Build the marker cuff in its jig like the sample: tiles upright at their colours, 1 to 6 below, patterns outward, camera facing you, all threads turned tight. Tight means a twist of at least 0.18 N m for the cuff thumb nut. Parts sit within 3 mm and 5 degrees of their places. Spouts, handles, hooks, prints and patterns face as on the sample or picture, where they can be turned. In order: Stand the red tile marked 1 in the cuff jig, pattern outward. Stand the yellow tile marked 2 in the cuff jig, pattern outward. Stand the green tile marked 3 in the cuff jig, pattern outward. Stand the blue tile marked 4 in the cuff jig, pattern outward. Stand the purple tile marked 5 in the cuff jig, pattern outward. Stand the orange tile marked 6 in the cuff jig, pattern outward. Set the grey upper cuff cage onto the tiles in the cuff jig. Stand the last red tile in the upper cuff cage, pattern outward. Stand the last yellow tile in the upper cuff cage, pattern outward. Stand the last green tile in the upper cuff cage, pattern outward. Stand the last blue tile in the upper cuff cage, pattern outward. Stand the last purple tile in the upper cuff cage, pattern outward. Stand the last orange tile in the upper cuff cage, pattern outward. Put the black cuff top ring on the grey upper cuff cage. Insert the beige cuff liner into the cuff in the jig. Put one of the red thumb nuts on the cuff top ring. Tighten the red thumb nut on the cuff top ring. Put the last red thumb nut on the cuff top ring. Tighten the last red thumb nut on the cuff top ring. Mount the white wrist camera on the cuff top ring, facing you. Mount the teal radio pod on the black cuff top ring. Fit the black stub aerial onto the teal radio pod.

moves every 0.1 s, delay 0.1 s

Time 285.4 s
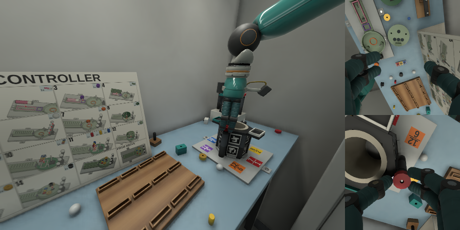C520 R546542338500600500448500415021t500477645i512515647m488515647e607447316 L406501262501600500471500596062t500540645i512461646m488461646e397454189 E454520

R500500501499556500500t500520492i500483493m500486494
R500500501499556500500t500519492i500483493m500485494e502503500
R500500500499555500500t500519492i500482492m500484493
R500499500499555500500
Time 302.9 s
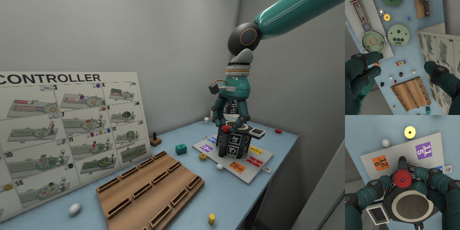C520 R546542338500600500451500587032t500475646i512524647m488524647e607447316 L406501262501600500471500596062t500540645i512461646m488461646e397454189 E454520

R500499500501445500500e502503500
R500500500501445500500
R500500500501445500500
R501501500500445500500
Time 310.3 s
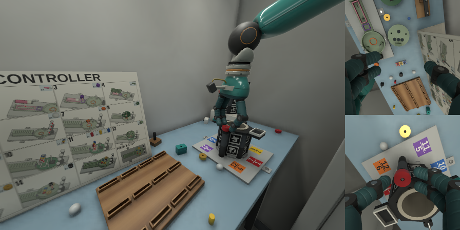C520 R546542338500600500468500595032t500475646i512524647m488524646e607446315 L406501262501600500471500596062t500540645i512461646m488461646e397454189 E454520

R500500500500451500500
R500500500501452500500
R500500500501455500500
R500500500501472500500
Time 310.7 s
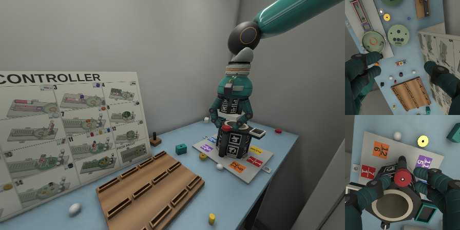C520 R546541338500600500412500548032t500475646i512524647m488524646e607446315 L406501262501600500471500596062t500540645i512461646m488461646e397454189 E454520

R499500500500490500500
hold
R500500500
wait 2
R500501500
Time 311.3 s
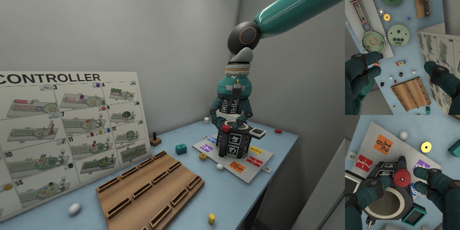C520 R546541338500600500406500533032t500475646i512524647m488524646e607446316 L406501262501600500471500596062t500540645i512461646m488461646e397454189 E454520

hold
R500501500
hold
hold
R500501500500504500500t500505500i500496500m500497500
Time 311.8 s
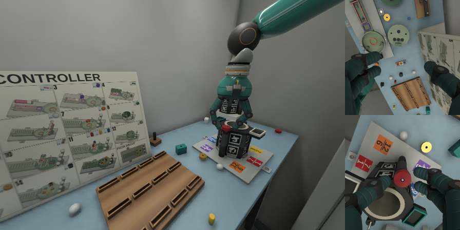C520 R546542338500600500406500533032t500475646i512524647m488524646e607446316 L406501262501600500471500596062t500540645i512461646m488461646e397454189 E454520

R500501500500510500500t500506500i500495500m500496500
R500501500500523500500t500506500i500495500m500496500
R500501500500535500500t500506500i500495500m500496500
R500500500499543500500t500501500i500495500m500496500
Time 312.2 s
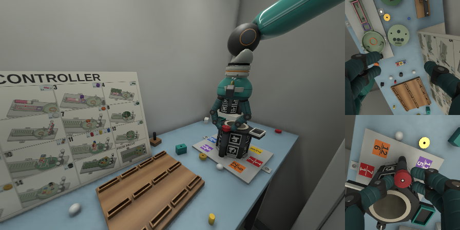C520 R546542338500600500417500556022t500480646i512519647m488521646e607446316 L406501262501600500471500596062t500540645i512461646m488461646e397454189 E454520

R500500500499547500500i500495500m500496500
R499500500499548500500i500500499m500496500
R500500500499549500500m500496500
R501500500499549500500i500502500m500499500
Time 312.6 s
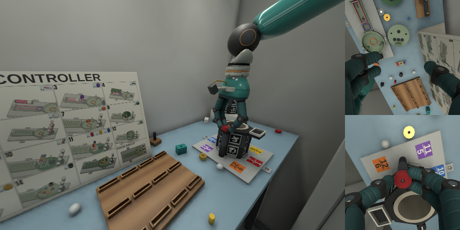C520 R546542338500600500474500596019t500480646i512516646m488517646e607446316 L406501262501600500471500596062t500540645i512461646m488461646e397454189 E454520

R501500500499549500500t500514495i500489497m500492497
R499500500499549500500t500526488i500479492m500484493
R499500500500549499500t500526487m500483492
R500499501499549499500t500525487i500481492m500483493
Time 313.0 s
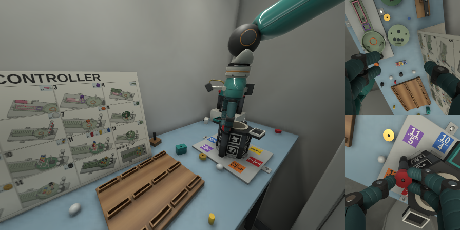C520 R546543338500600500546500589014t500483645i512514646m488514646e607446316 L406501262501600500471500596062t500540645i512461646m488461646e397454189 E454520

R500499501499549500500t500528485i500478490m500481491e501502500
R501499501500549500500t500530483i500476489m500479490
R501499500499546500500t500532481i500475488m500477489
R501499500499529500500
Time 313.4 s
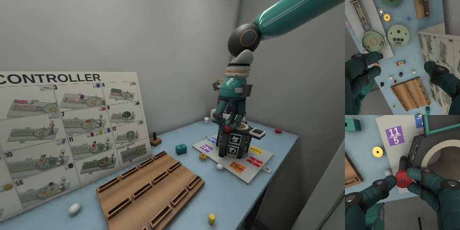C520 R546543338499600500594500535013t500483645i512514646m488514645e607447316 L406501262501600500471500596062t500540645i512461646m488461646e397454189 E454520

Rt500531482
R501499500500502499500
hold
hold
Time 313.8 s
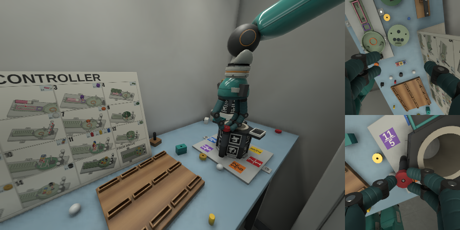C520 R546543338500600500598500519013t500484645i512514646m488514645e607447316 L406501262501600500471500596062t500540645i512461646m488461646e397454189 E454520

Rt500524488i500481492m500482493
Rt500509497i500493498m500494498
Rt500499500i500501500m500501500
Rt500498500i500502500m500502500
R501500500t500498500i500503500m500503500
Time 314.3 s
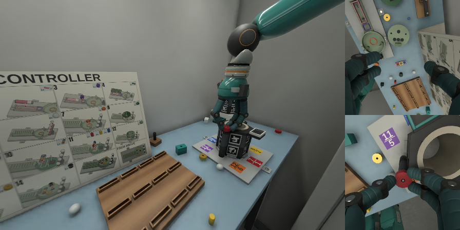C520 R546542338500600500598500519016t500482645i512514646m488515646e607447316 L406501262501600500471500596062t500540645i512461646m488461646e397454189 E454520

Rt500497500i500504500m500504500
Rt500492500i500511500m500509500
Rt500491499i500509500
Rt500495500
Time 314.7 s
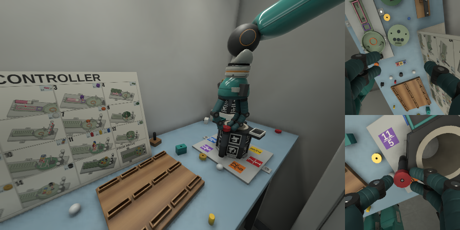C520 R546542338500600500598500518026t500477646i512520646m488520646e607447316 L406501262501600500471500596062t500540645i512461646m488461646e397454189 E454520

Rt500499500
R500499500
R500495500i500502500
R500491499i500501500
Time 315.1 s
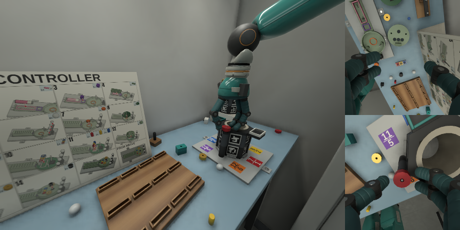C520 R546542338500600500598500518036t500472645i512526646m488525646e607447316 L406501262501600500471500596062t500540645i512461646m488461646e397454189 E454520

R500489499m500501500
R500489500
hold
R500498500
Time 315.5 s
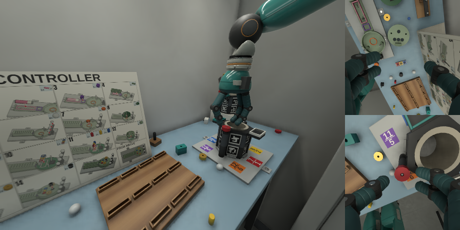C520 R546538338500600500598500518037t500472645i512526646m488526646e608444314 L406501262501600500471500596062t500540645i512461646m488461646e397454189 E454520

hold
hold
R507496504500494500500
R517491509500487500500
R529491515501477500500e511488481
